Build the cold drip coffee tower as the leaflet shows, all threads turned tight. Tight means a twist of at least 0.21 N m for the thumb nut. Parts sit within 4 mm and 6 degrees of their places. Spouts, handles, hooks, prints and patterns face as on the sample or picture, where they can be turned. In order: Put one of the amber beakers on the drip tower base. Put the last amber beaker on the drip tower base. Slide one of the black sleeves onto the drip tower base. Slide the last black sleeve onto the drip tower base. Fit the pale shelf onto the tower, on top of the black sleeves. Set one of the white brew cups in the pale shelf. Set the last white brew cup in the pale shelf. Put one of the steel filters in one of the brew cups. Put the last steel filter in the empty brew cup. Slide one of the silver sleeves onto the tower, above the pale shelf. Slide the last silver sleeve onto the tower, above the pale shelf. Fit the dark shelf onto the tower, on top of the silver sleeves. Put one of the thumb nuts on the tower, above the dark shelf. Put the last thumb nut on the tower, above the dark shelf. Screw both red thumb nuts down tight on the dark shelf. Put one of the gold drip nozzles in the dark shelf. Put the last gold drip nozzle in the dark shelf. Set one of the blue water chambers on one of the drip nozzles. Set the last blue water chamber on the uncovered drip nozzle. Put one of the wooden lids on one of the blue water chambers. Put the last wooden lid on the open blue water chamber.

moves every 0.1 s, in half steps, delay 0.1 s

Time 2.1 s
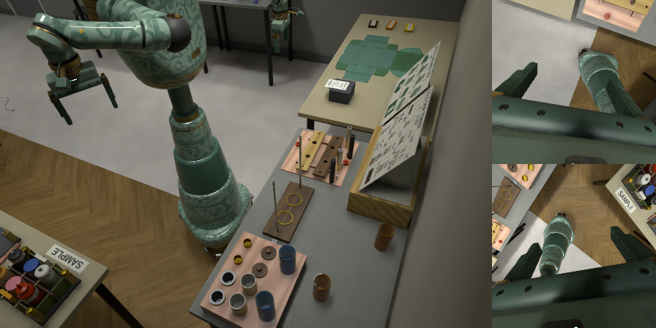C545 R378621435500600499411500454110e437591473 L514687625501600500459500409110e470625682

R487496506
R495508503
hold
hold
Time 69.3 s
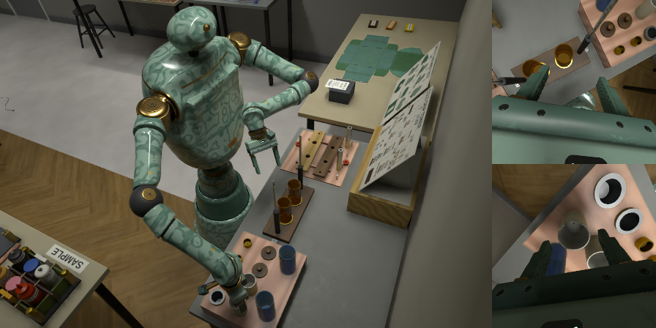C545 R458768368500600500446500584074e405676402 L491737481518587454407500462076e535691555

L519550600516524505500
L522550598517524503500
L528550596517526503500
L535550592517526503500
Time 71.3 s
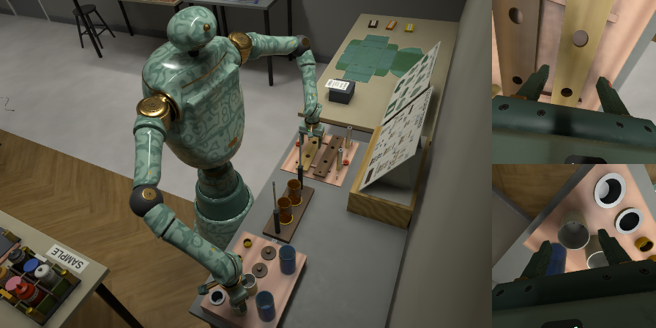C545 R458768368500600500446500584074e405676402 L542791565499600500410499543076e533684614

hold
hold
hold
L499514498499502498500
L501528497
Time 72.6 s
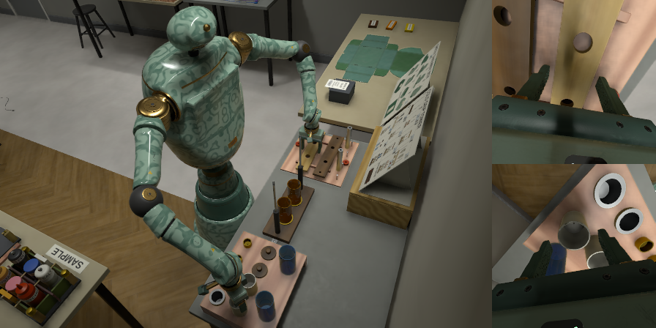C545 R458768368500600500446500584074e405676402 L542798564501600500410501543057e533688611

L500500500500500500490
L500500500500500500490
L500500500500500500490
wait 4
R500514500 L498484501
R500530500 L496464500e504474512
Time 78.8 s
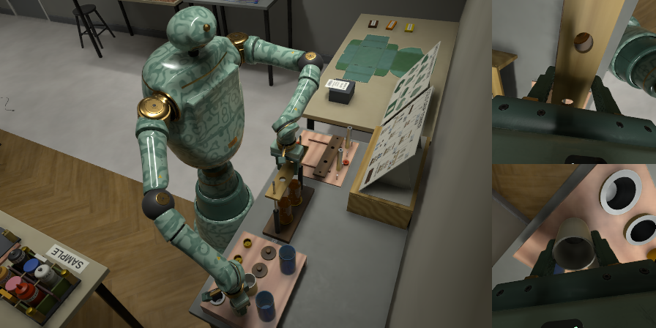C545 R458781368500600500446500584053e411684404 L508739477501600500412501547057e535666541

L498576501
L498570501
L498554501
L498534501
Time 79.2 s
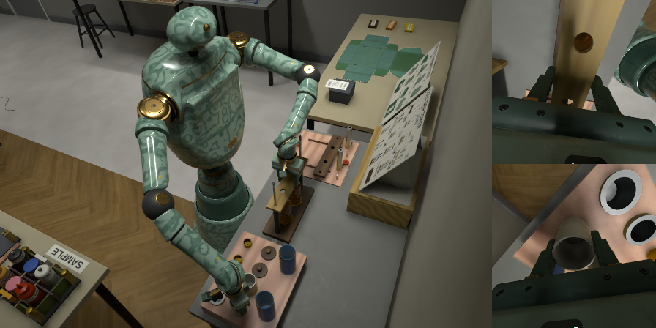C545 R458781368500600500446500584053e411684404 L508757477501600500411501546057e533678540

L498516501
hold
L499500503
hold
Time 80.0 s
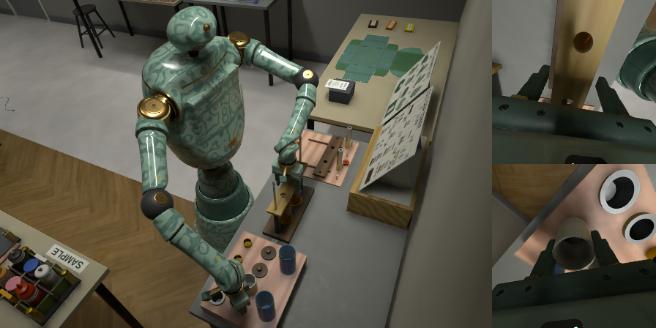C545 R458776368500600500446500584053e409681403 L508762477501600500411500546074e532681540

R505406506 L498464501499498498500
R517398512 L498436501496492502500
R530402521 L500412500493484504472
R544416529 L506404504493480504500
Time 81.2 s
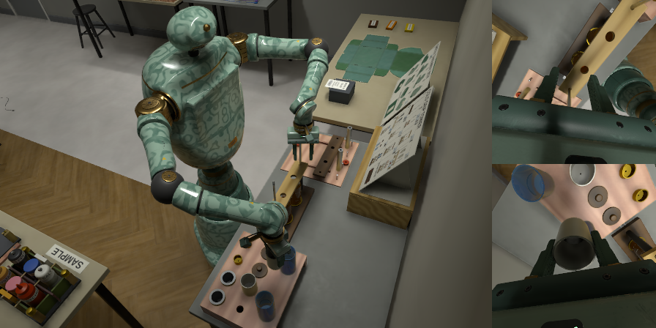C545 R493741391499600500446499584053e424665404 L525730485500598482400501506046e543662561

R564480580 L580530538487466500500
R547480590 L581532537486466498500
R532480596 L579532537485466496500
R517482601502500499500 L580532538487466496500
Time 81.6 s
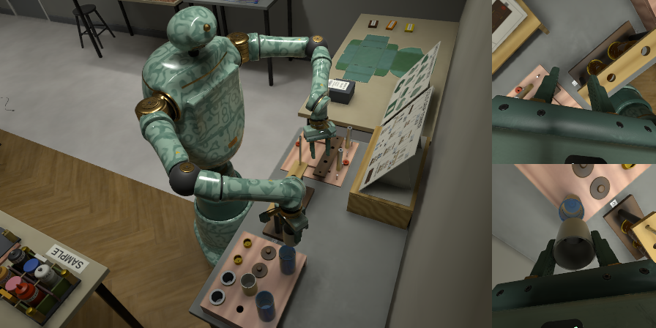C545 R507736412500600500446500584053e437663409 L545738494507596471403500477046e545669580

R504484606 L579532541487466496500
R491484607 L574532546486466494500
R485482608 L569532553485466492500
R483484609 L560534562487466493500
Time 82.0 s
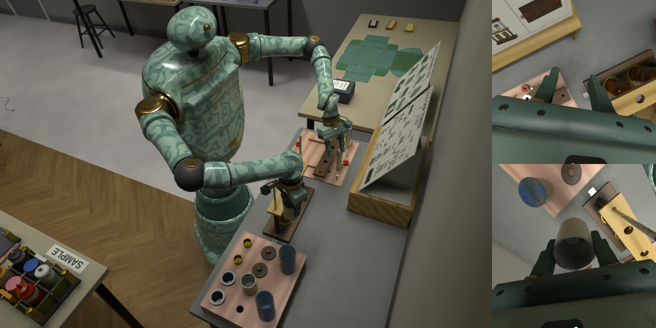C545 R506733435500600500446500584053e440661411 L562745504519592465412500452046e543674592

R483488609 L552536568489466492500
R484500606 L544536574488468490500
R486514597 L533534580488468490500
R489532577 L523534582490466489500
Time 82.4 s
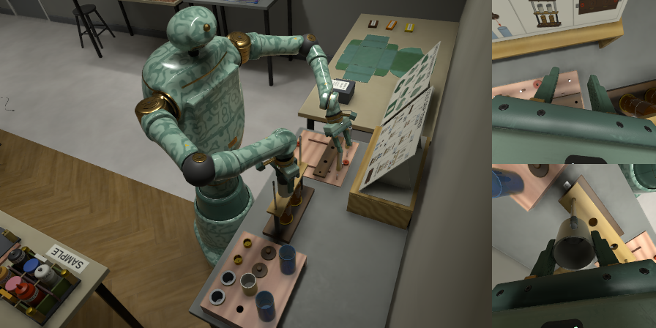C545 R503733458500600500446500584053e447662415 L572753520534587464427500432046e539678605

R493544553 L515534584490466489500
R496546527 L510534587491466487500
R497538508 L506532589491466487500
R499522503 L505532589491466487500
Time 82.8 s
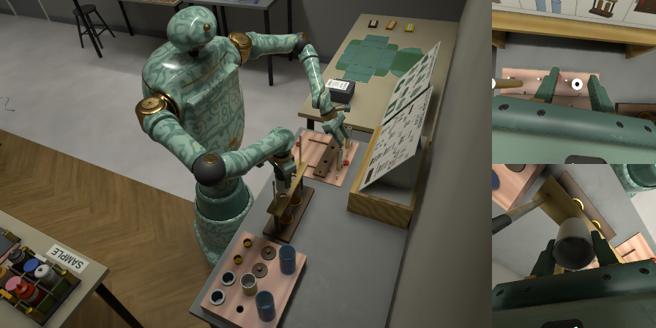C545 R502741465500600500446499584053e450667418 L575760537549581468445501417046e533681615

R498506501 L505532591494466487500
L506534593496470487500
L506538593496472488500e479502526
L511542589497476490500
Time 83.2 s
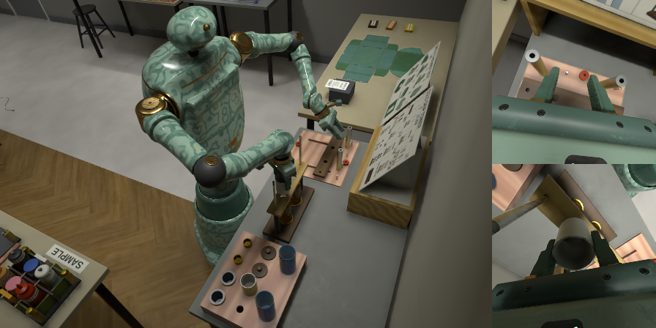C545 R502743466500600501446499584053e450669419 L577769560564574479469500405046e526683626

L517544579498480492500
L519538551499486494500
L519526520
L511512504499498498500
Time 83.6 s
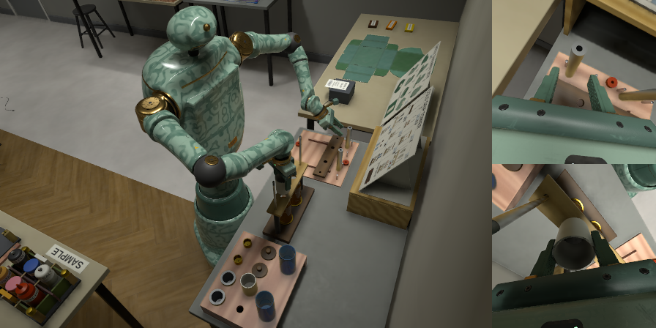C545 R502743466500600501446499584053e450669419 L581777571569571485479500402046e524686626

L502502499
hold
hold
hold
R500502500
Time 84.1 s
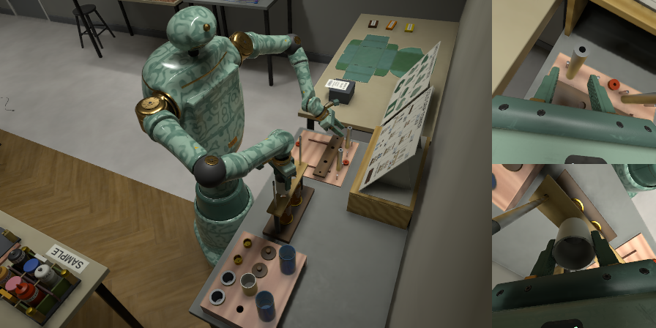C545 R502743466500600501446499584053e450669419 L581777571570570485479500402046e524687626

R500506500
R500514500
R500522500
R500528500
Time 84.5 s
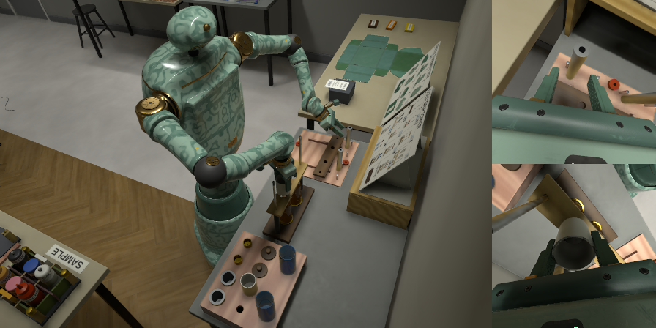C545 R502746465500600501446499584053e450670419 L581777571570570485479500402046e524687626

R500532500
R498524501
R498514501
hold
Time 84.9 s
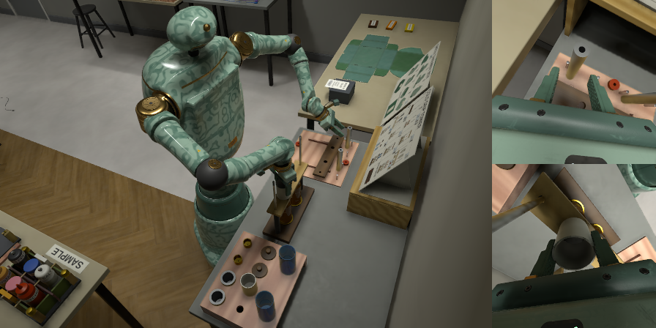C545 R502752466500600501446499584053e451674420 L581777571570570485479500402046e524687626

hold
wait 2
R500502500500500500517
hold
hold
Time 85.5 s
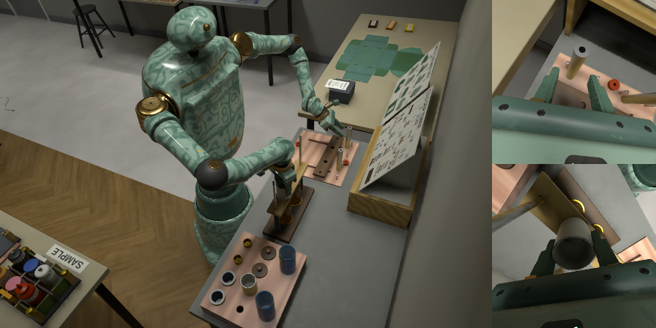C545 R502752466500600500446500584070e451674420 L581777571570570485479500402046e524687626

hold
R498488501
R498470501
R498448496
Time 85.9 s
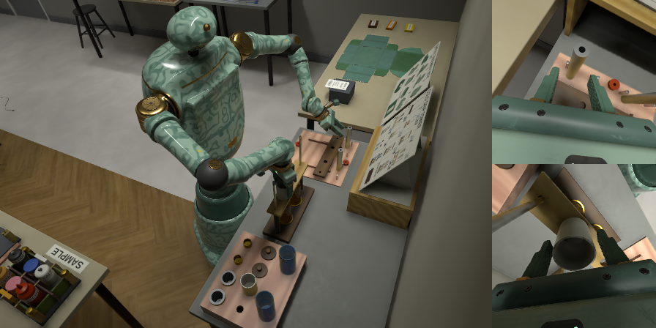C545 R502751466500600500446500584070e451673420 L581777571570570485479500402046e524687626

R497426495
R490428480500500500504
R479448459
R470476435
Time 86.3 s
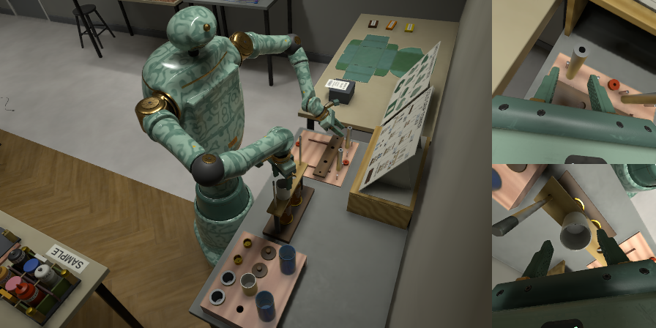C545 R501738464500600500446500584074e449665417 L581777571570570485479500402046e524687626

R462502416
R458522407
R457532405
R457538405
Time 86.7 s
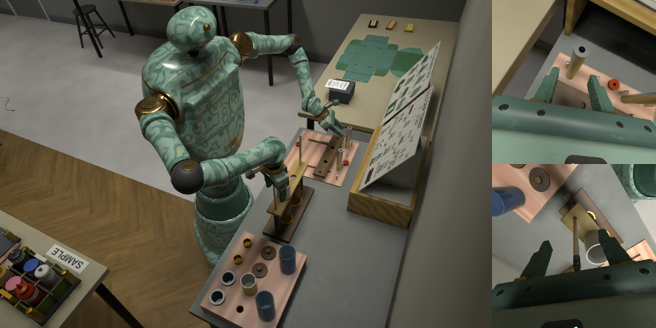C545 R494737446500600501446499584074e435663408 L581777571570570485479500402046e524687626

R457538405
R457538405
R457538405
R457538405497500499500
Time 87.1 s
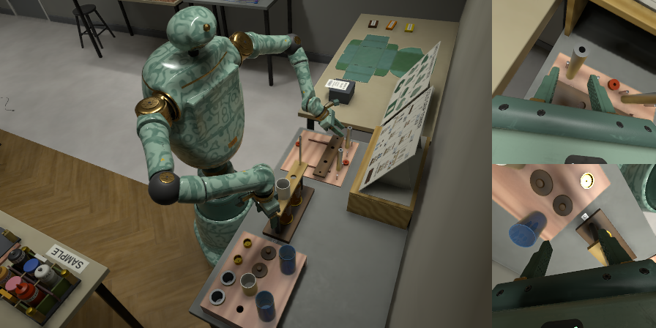C545 R485745426500600501446499584074e420666403 L581777571570570485479500402046e524687626

R458538407
R458540407
R458540407
R459544409
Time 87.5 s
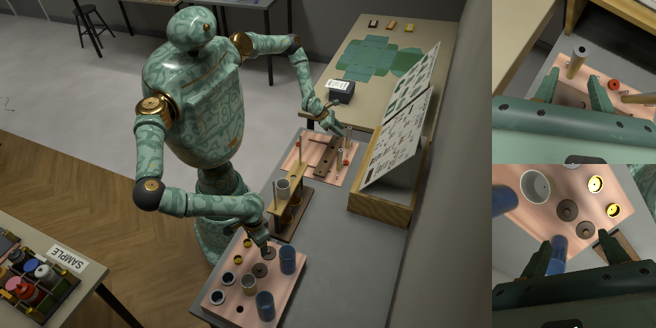C545 R474755402500600500446500584074e408670401 L581777571570570485479500402046e524687626

R460548415
R470546435
R485540465
R496528487
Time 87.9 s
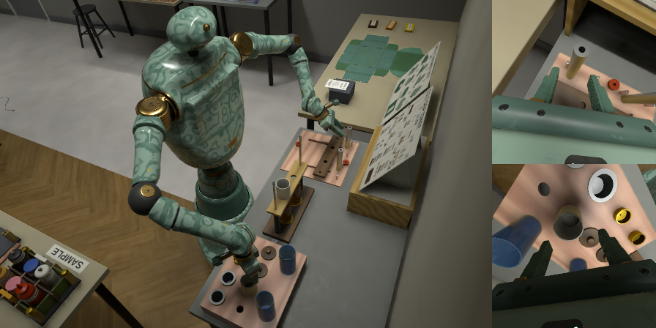C545 R466766386500600500446500584074e406675401 L581777571570570485479500402046e524687626

hold
hold
hold
hold
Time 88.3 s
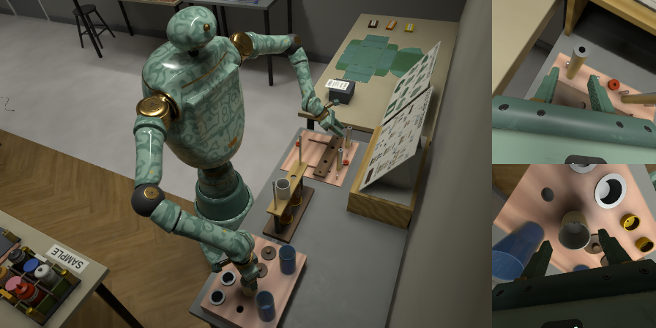C545 R466768385501600500446500584074e407675402 L581777571570570485479500402046e524687626

R499514503
R499530503499500503500
R501546502e524520508
R502552499e525524510
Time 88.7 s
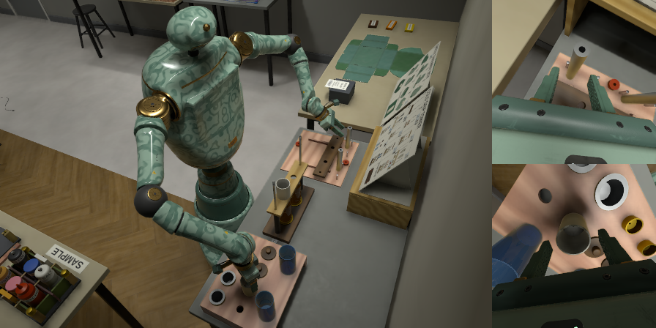C545 R466773385499600500446500584074e408677402 L581777571570570485479500402046e524687626

R500540500
R498524501
hold
R500502500
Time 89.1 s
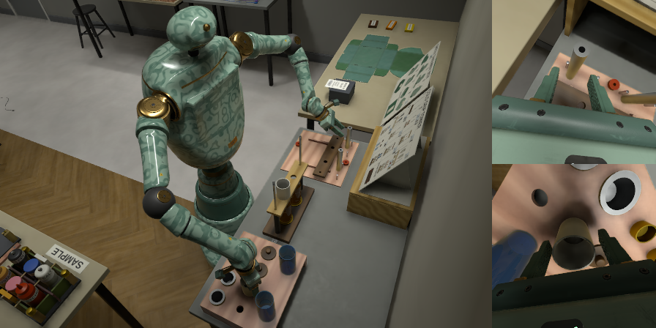C545 R466781385499600500446500584074e412682404 L581777571570570485479500402046e524687626

R500500500500500500474
hold
hold
hold
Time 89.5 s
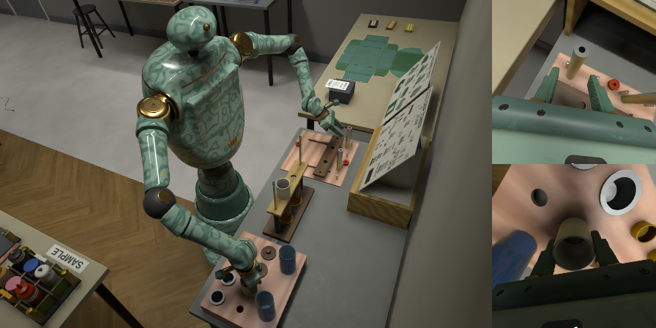C545 R466781385499600500446500584053e412682404 L581777571570570485479500402046e524687626

hold
R500498500499500498494
hold
R498498501500500500500
hold
R500496500
R500484500
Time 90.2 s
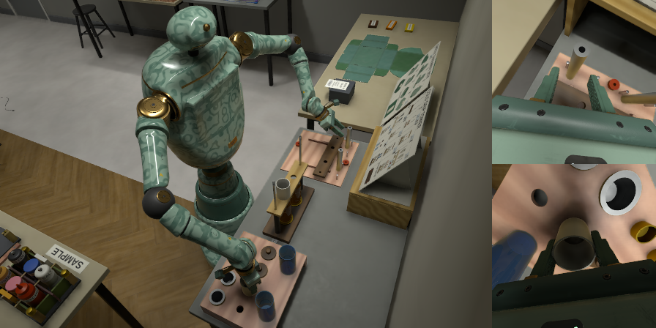C545 R466781385500600500446500584053e412682404 L581777571570570485479500402046e524687626

R500466500
R498446510
R496432524
R495432552
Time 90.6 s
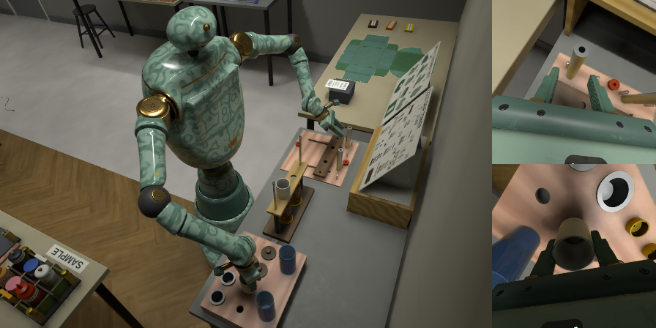C545 R466774386500600499446501584053e409678402 L581777571570570485479500402046e524687626

R490440579
R488450593
R489458599
R488462602
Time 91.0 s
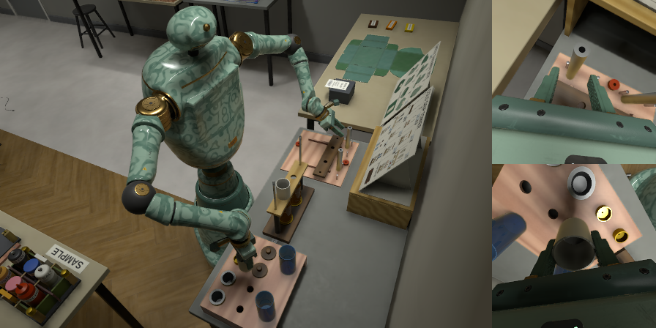C545 R465760401500600499446501584053e402670401 L581777571570570485479500402046e524687626

R488464602
R488466602
R491466603
R497464602
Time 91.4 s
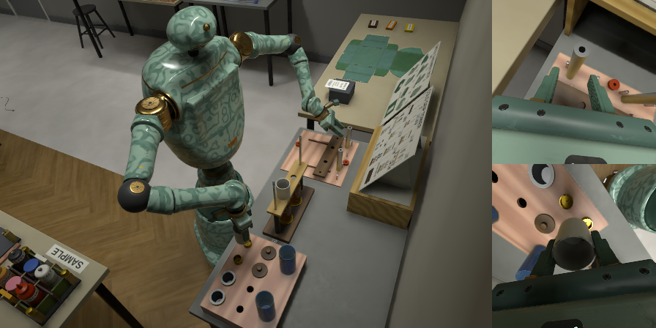C545 R462752426500600499446501584053e402668400 L581777571570570485479500402046e524687626

R504464601
R515462597e568494506
R530460592e584490512
R546460587e595492520
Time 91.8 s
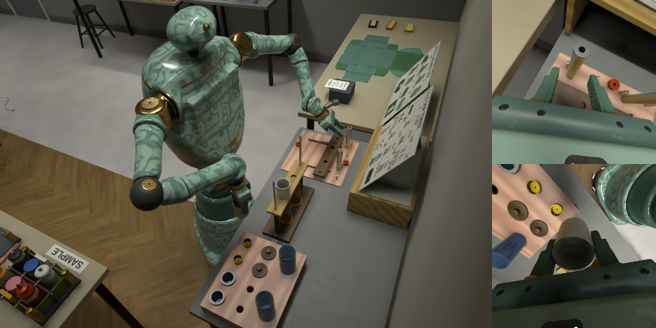C545 R463744445500600499446501584053e411667401 L581777571570570485479500402046e524687626

R556462580e597494528
R566462570e597490537
R576462563
R581462560
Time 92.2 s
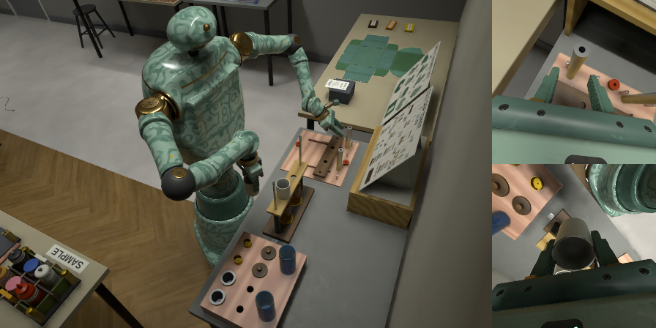C545 R475736463499600499446501584053e433665407 L581777571570570485479500402046e524687626

R584462556
R583466554
R582470553
R576482549
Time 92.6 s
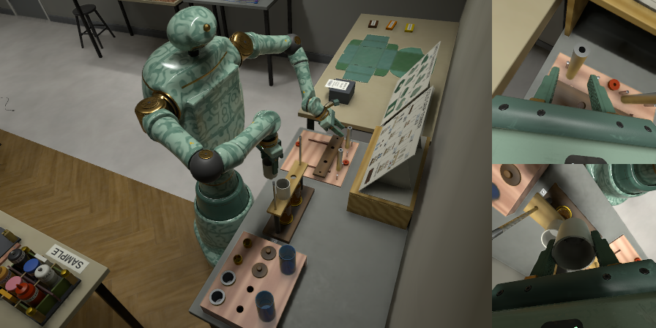C545 R496727477499600499446500584053e455661422 L581777571570570485479500402046e524687626

R567498545
R556518537
R546538529
R534560519
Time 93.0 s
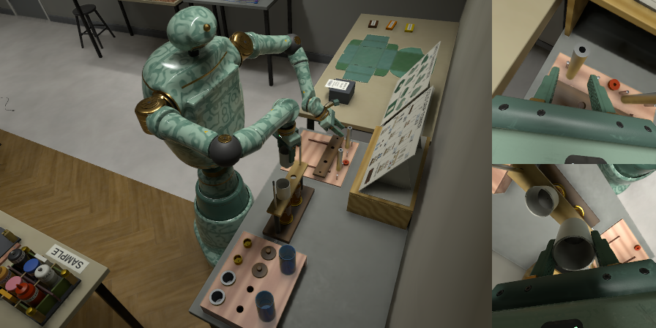C545 R510728486499600499446500584053e465663434 L581777571570570485479500402046e524687626

R521574512
R509566504
R502546499
R499524498
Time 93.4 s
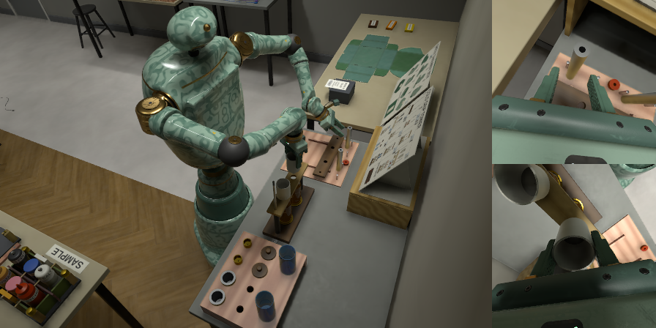C545 R514742489499600499446500584053e467671438 L581777571570570485479500402046e524687626

hold
hold
hold
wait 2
R498500496
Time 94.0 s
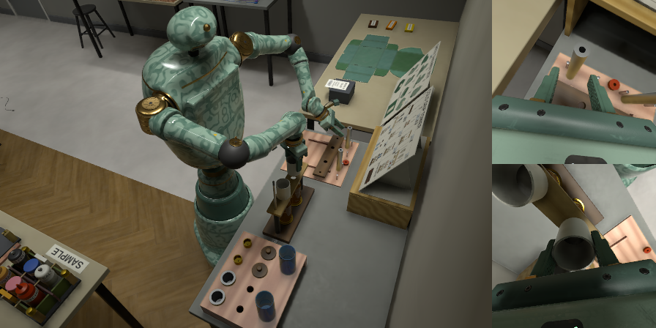C545 R514744489500600499446500584053e466672438 L581777571570570485479500402046e524687626

hold
hold
R498498501
hold
hold
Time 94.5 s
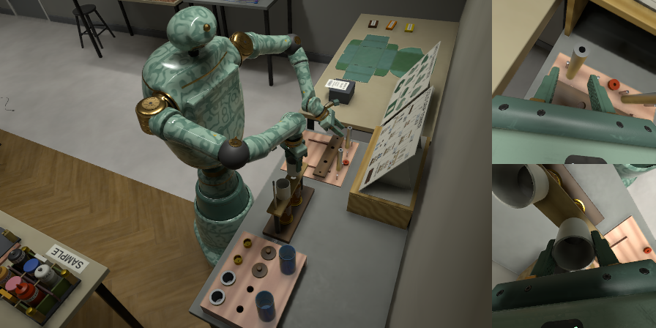C545 R514744488500600499446500584053e466672438 L581777571570570485479500402046e524687626

R499502503
R499506503501500502500
R499512503
R498518501
R498526501
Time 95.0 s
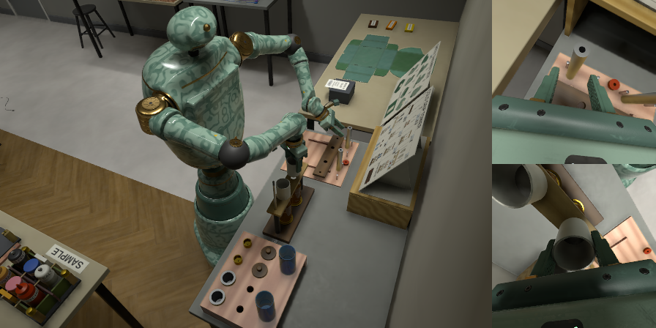C545 R514746489499600500446500584053e466673438 L581777571570570485479500402046e524687626

R500528500
R500522500
R500514500
hold
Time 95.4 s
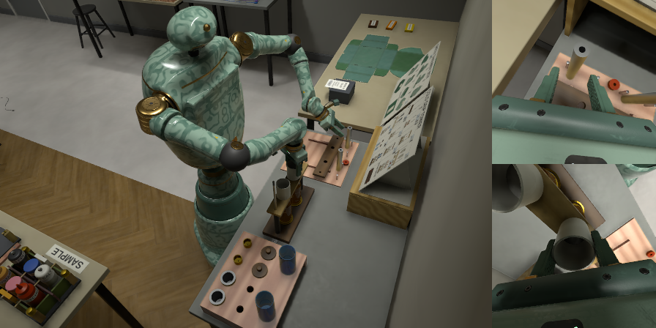C545 R514751489499600500446500584053e466676439 L581777571570570485479500402046e524687626

hold
R498500501500500500517
hold
hold
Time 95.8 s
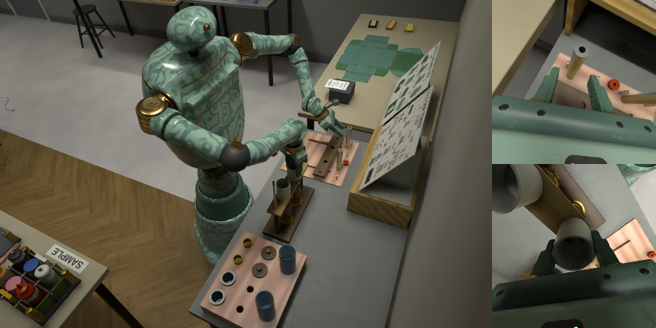C545 R514752489499600500446500584067e466677439 L581777571570570485479500402046e524687626

hold
R500496500
R500482500
R500462500
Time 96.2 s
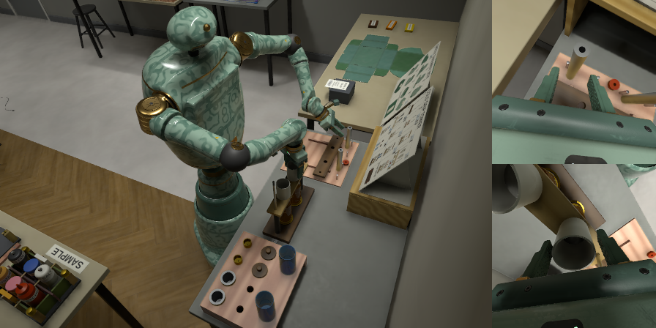C545 R514751489499600500446500584070e466676439 L581777571570570485479500402046e524687626

R496436497
R490420494500500500503
R474430479
R456452466
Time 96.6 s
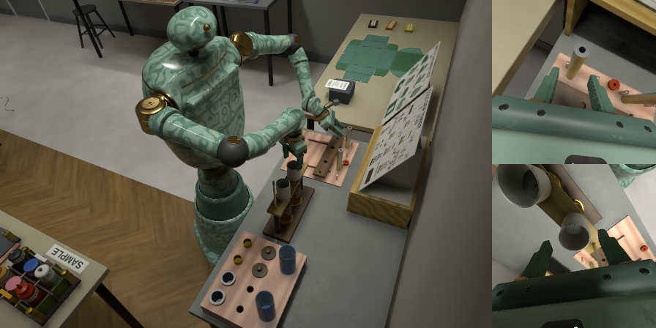C545 R513737488499600500446500584073e466669436 L581777571570570485479500402046e524687626

R437476451e453486438
R422494438e437500428
R413506434
R413516434
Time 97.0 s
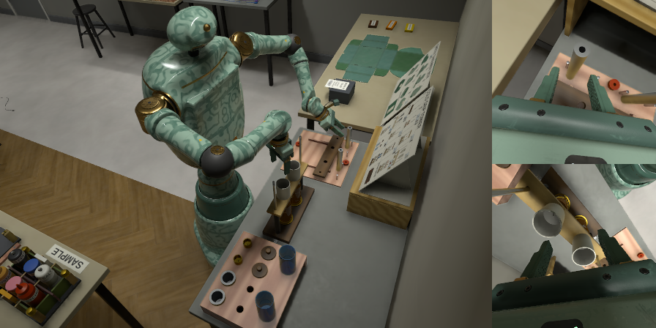C545 R496733474500600500446500584073e452665419 L581777571570570485479500402046e524687626

R413520434
R412522432
R415522429
R421522423
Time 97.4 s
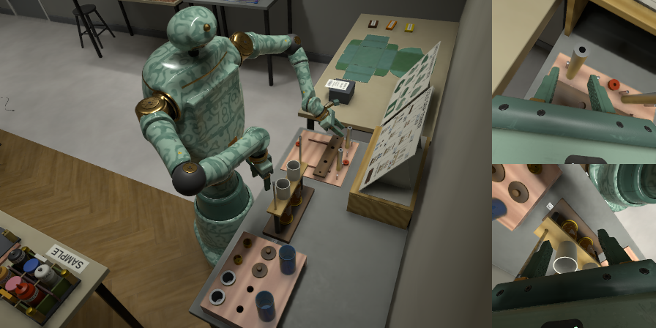C545 R478738459500600500446500584073e432665407 L581777571570570485479500402046e524687626

R428522420
R433522415
R442522411
R449522407
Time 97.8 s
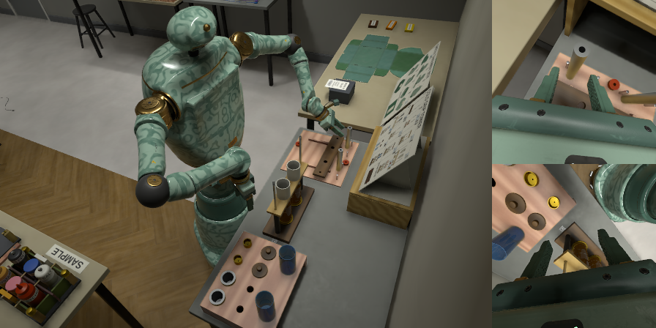C545 R465742443499600500446499584073e414665401 L581777571570570485479500402046e524687626

R453522403
R459522400
R463524400
R467528403
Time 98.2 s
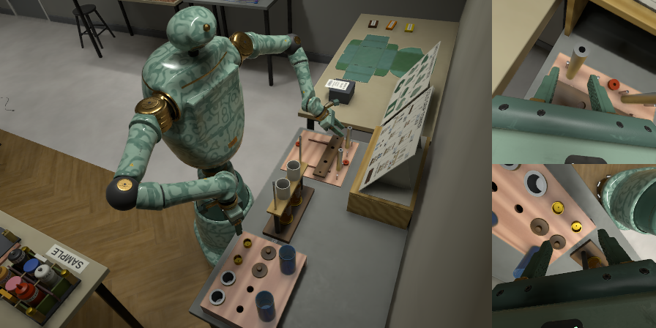C545 R455747422499600500446499584073e394665400 L581777571570570485479500402046e524687626

R468540409
R471556416499500498500
R477572431
R483584448e520522499
